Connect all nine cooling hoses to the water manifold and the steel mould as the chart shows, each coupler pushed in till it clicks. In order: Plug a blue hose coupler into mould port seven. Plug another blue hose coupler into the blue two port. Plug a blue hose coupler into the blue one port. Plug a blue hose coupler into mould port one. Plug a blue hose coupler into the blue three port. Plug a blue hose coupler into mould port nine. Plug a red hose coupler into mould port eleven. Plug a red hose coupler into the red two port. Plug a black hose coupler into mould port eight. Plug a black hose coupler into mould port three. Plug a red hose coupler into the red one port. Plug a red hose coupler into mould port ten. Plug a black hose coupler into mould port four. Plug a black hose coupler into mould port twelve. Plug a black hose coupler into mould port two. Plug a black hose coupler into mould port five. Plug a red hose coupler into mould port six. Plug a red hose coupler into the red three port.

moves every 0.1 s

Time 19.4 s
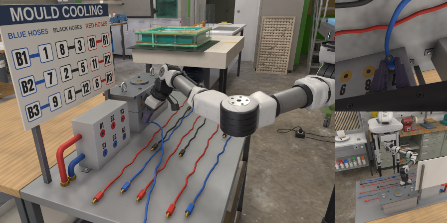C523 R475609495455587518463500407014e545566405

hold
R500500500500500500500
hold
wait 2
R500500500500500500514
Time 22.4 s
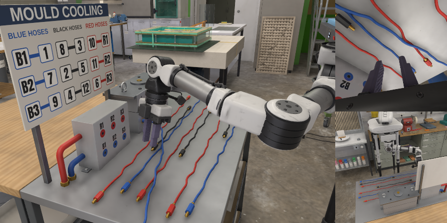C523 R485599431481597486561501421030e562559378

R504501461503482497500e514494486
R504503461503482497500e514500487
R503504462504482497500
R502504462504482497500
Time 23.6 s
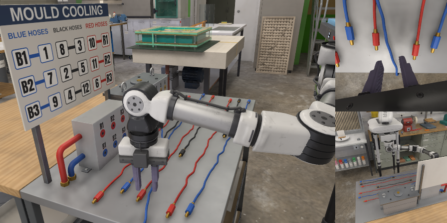C523 R486605384500600498599500487030e574562368

R499504485502492500500
R499501494
hold
hold
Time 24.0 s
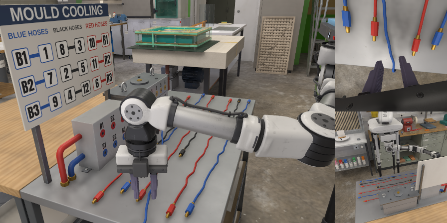C523 R485606379500600501600500496030e574563368

R500508501499500500495
R499516501
R499522500
R499522500
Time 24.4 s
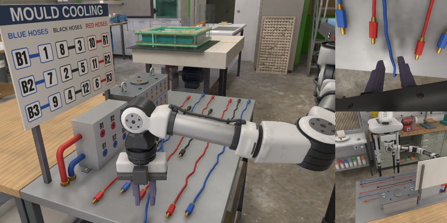C523 R485613379500600500600500496025e574566369

R500519500e502507500
R500516500
R500513500499500500500
R500511500
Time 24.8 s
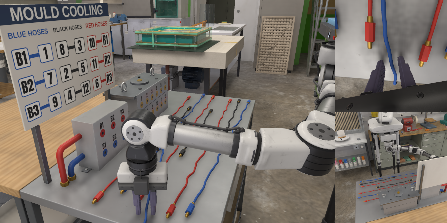C523 R485618379500600500600500496025e574569369

R500507500
hold
hold
R500501500500500500474
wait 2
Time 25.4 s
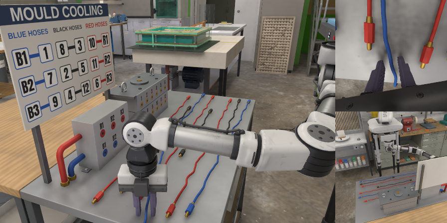C523 R485620379499600499600501496025e574570369

hold
hold
hold
hold
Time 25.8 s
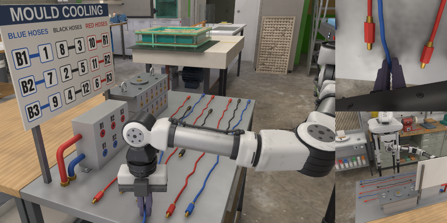C523 R485620379499600499600501496005e574569369

hold
R500489502
R500476505499500500500
R499462507e497480499
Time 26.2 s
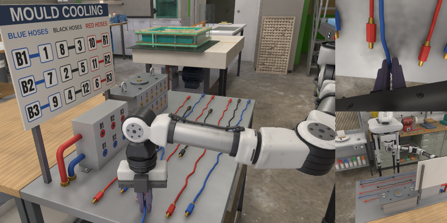C523 R485616380500600499600500496005e574568369

R500456509e497475499
R500452510
R501452512e496470501
R501450513e497461502
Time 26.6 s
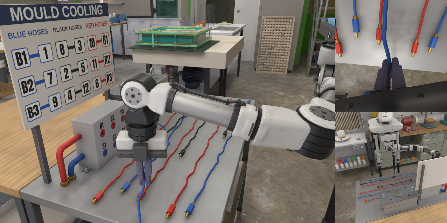C523 R485600383499600499600501496005e572557369

R501448514e497454504
R500446515e498451507
R501448516e497454510
R501447517501502500500e498462511
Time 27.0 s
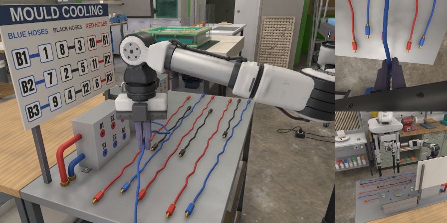C523 R485579389499600498600501496005e571538371

R502448518501504500500e496470512
R506452522500506500500e496476511
R510458529500507500500e498479510
R517471536500507500500e503485504
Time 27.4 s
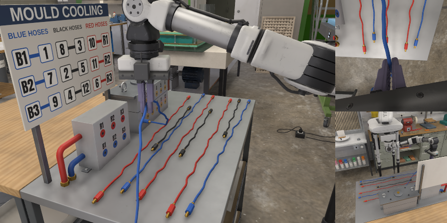C523 R488557399499600499599501489005e570528376

R522485541500507500500e507490499
R526501542500507500500e511488496
R527513540501507499500e511493494
R528521538501506499500e508501493
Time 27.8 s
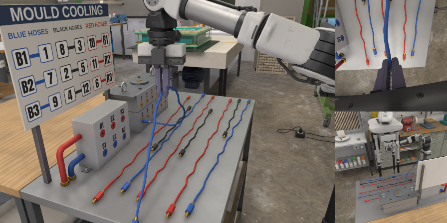C523 R498555416499600498598501479005e574523375

R527525538501506499500e504508493
R527526538500507500500e501510495
R527526538500507500500e499509497
R527525537501507499500e497509499
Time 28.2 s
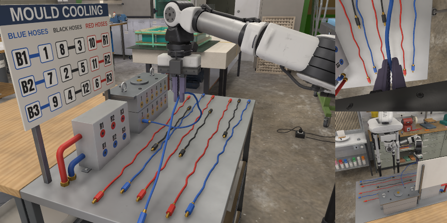C523 R509565431499600498595501470005e575526372

R526525537501507499500e494509501
R526528536501507499500e493509502
R526530534500507500500
R525533529500506500500
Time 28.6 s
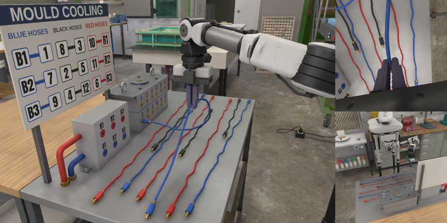C523 R520577446499600499592500461005e572530373

R522534524501506500500
R520538520501506499500
R519540517500506500500
R518542513500506500500e495516500
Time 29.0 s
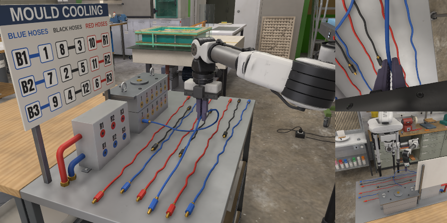C523 R529592454500600499588500453005e569537374

R516543509500506500500e496522498
R515544507500506500500e496531497
R515544507500506500500e496532498
R513539506500505500500e497523500
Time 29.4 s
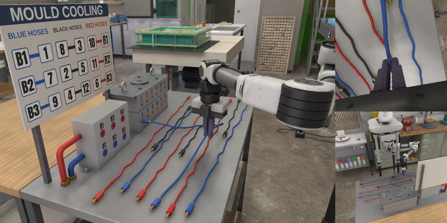C523 R535607457499600499585500447005e567548373

R510530505500504500500e498514500
R506517503
hold
hold
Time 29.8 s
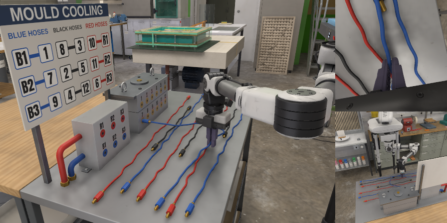C523 R538618459499600499582500443005e566551374

hold
hold
hold
R499500499
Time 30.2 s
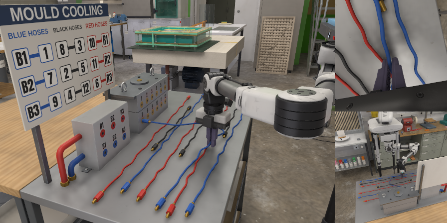C523 R538618459499600499582500443005e566551374

hold
hold
hold
R500500500500501500521
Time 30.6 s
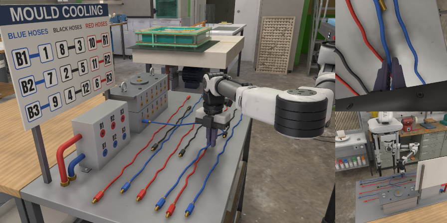C523 R538618459499600499582500443005e567551374

hold
hold
hold
hold
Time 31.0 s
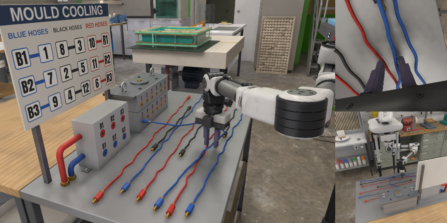C523 R538618459499600499582500442026e567551374

hold
R500494500499499501500
R499483499497498502500
R495470494495498503500
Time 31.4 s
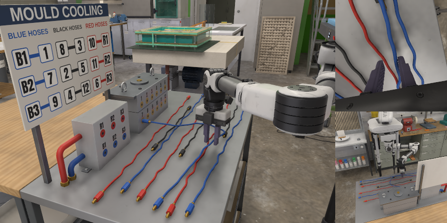C523 R538613458498600497583500444026e566550374

R491459486494498504500e504470501
R484460474493498505500e512468495
R477473461492498505500e518477489
R471487452492497504500e519487488
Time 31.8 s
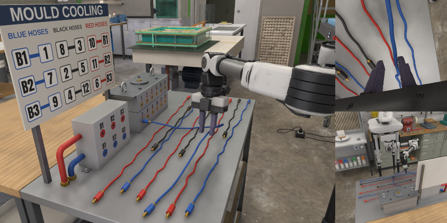C523 R530600446491599486584500446026e570539372

R469496448492497504500e520492486
R470498448492497505500e519493488
R470500448492498505500e517494490
R470501448492498505500e514496492
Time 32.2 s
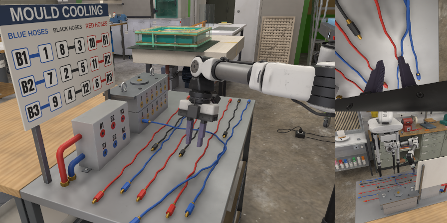C523 R519599428486596477586500449026e578536367

R470502448492498504500e512497493
R470503449492497505500e509498495
R470505449492498505500e507500496
R470507449492498505500e505500497
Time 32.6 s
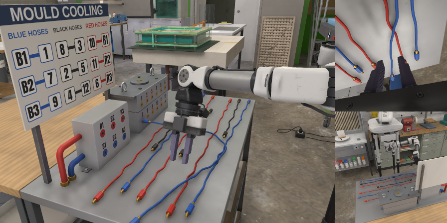C523 R505601404481592465588500452026e582535365

R470509449492498504500
R473510455492498504500
R478510464493498504500
R486507477
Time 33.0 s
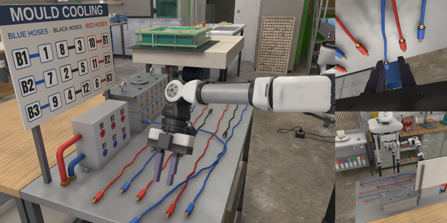C523 R495605387478587455589500455026e582537364

R493504490
R498501498
hold
hold
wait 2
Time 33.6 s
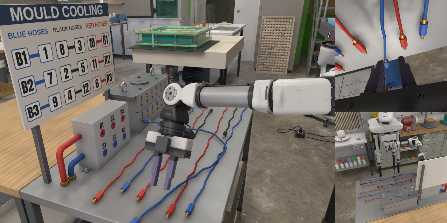C523 R494605386477586455589500455026e582538364

R501500501e500495501
Re500496501
R500500501
hold
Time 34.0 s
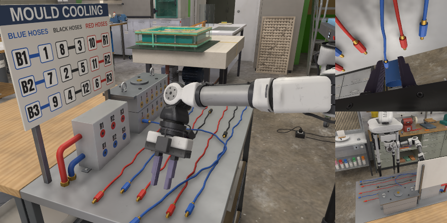C523 R494605386477586455589500455026e582537364

hold
R492496492499503500500
R483493482499506500500
R472492470500509500500
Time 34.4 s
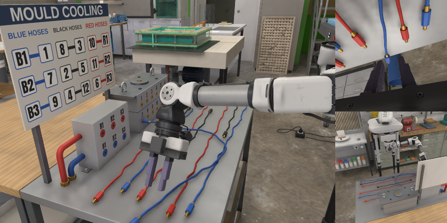C523 R491604383475586455587500451026e582537364

R467495464501510500500e498504500
R470502467500509500500e496506501
R478509476500508500500e496507501
R488509487e498508500
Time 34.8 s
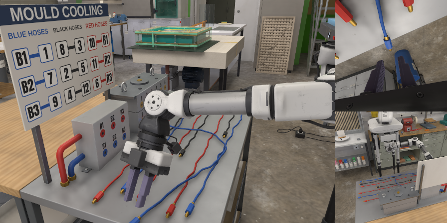C523 R478605370470587460580500440026e580540365

hold
R499500500
hold
R500502500
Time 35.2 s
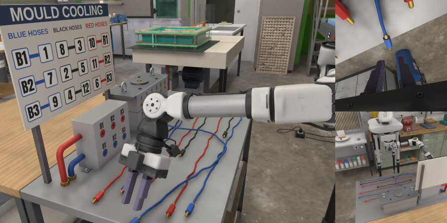C523 R478605370470586460580500440026e580541365

R500508500
R500516500
R500522501
R500523501
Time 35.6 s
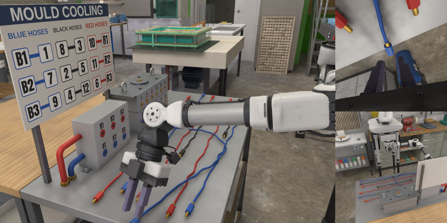C523 R478612370470586460580500440026e580544364

R500520501e499507500
R500516500
R500513500
R500512500
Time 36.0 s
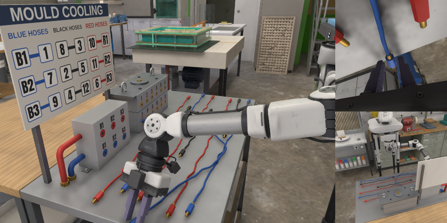C523 R478618370470586460580500440026e579547364

R500507500
hold
R500502500500500500474
hold
hold
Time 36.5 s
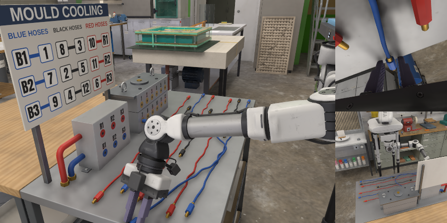C523 R478619370469586460580500440026e579548364

hold
hold
hold
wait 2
R500489500500502500500
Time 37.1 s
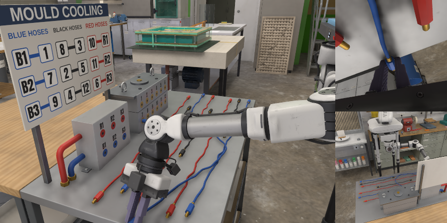C523 R478619370469586460580500440015e579548364

R500474501500505500500
R500458504500511500500e514476495
R500452508500517500500e516473495
R499450514500520500500e516474496
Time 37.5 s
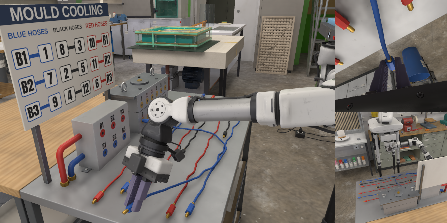C523 R478607371465586463573500432015e583541363

R499452521500520500500e512478498
R497456529500520500500e508481500
R495462535500520499500e502485503
R493471542501520499500e496489505
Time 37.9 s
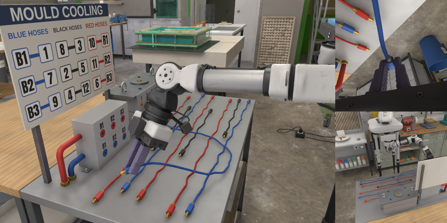C523 R477587382455586475548500412015e587533363

R492478548501520499500e492494506
R491486552500520500500e488498507
R490493553500520500500e484501509
R490498554500520500500e482503510
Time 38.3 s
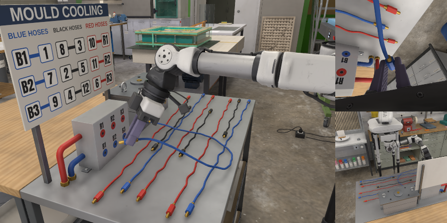C523 R474580403450586489521500402015e582531366

R490500554500521500500e480505511
R490501554500521500500e479507512
R490501553500520499500e478507514
R490506552501520499500e477509515
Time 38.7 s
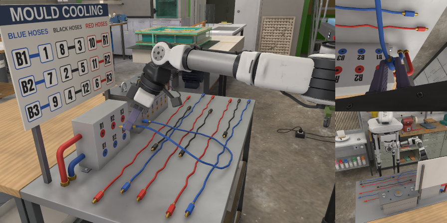C523 R470580425450586503492499400015e574533371

R490512551501520500500e477513515
R490525543500519500500e479519513
R490536533500517500500e482524511
R490547520500511500500e487529507
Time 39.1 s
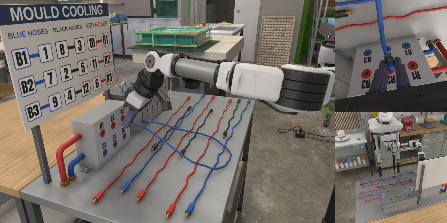C523 R466587441452587515469499405015e565540377

R491553509500505500500e489530506
R492547504e492524505
R493536502
R496519502
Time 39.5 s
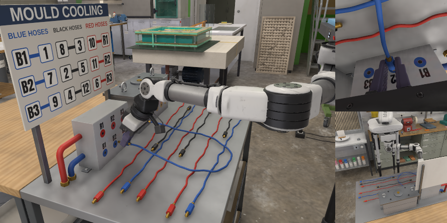C523 R462608445454587519462500408015e561550379

R498507501
hold
hold
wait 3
R500499499
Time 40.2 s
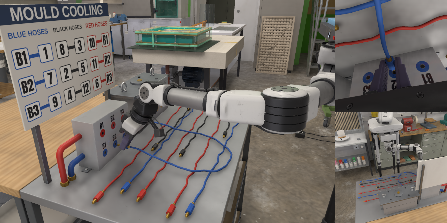C523 R462610446453586519462500407015e561552380

hold
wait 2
R499500500
R498500501
R496500502
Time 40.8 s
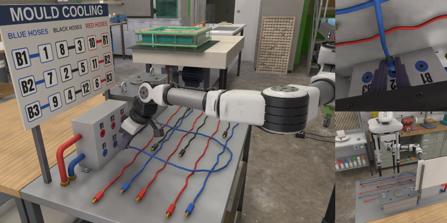C523 R462609445453586519462500407015e560552380

R495500503
R494500503
R495500503
R495500502
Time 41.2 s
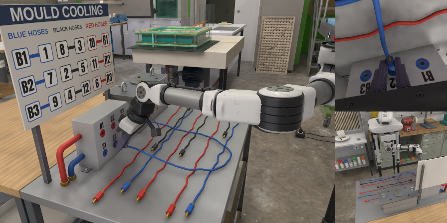C523 R459609447453586519462500408015e559552381

R494501501
R493500502
R493500502
R492501502
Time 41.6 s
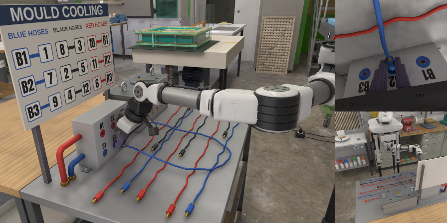C523 R458609447454587519462500408015e558552383

R491501503
R490501503
R491501503
R489500504
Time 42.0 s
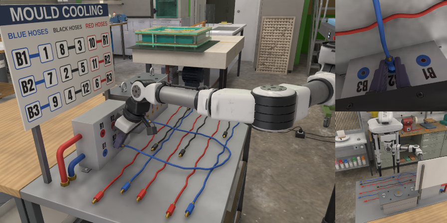C523 R457609448455587518462500407015e556553385

R487500504
R487500504e494499505
R499501500500500501500e503501497
R499501500501500502500e503502496
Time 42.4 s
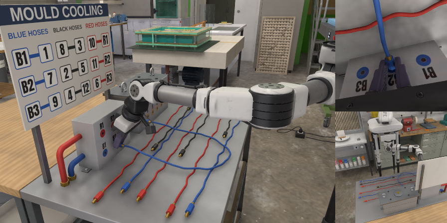C523 R456609448456588518462500407015e556552385

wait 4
R500501500500500500500
hold
hold
hold
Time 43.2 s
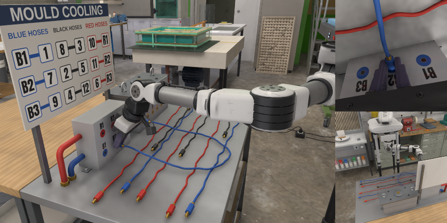C523 R456609448455587519462500407015e556553385

R500501500500500500515
R500501500500500500511
hold
hold
hold
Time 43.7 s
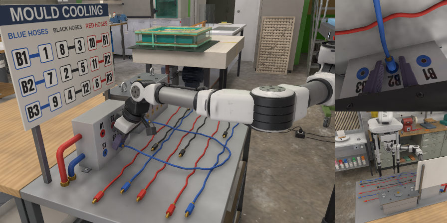C523 R456610448455587519462500407026e556553385

R500499500
R501497499
R504488497500500501500
R509478493500498500500
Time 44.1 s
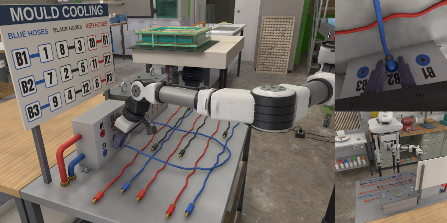C523 R457608447455587519462500407026e557552384

R515473487500491500500
R520476481500484500500e514478486
R523483476500481500500e519478483
R524489472500480500500
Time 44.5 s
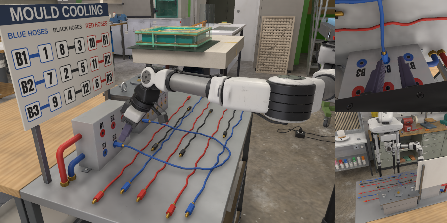C523 R464598440452587510480500402026e563544378

R525496470500480500500
R526499470500480500500
R526501469500480500500e520491485
R526501469500480500500e519490487
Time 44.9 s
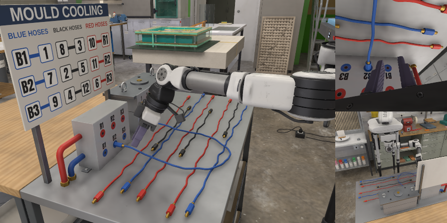C523 R475597428451587496508500400026e572540371

R526501469500480500500e519490488
R526501470500480500500
R526501469499480500500
R526502469500480500500
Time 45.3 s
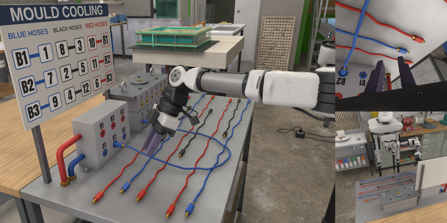C523 R485598415454587483536500407026e579537366

R526503469500480500500e518494491
R526503469500480500500e518493492
R526504469499480500500e517496492
R526505469499480500500e517498492
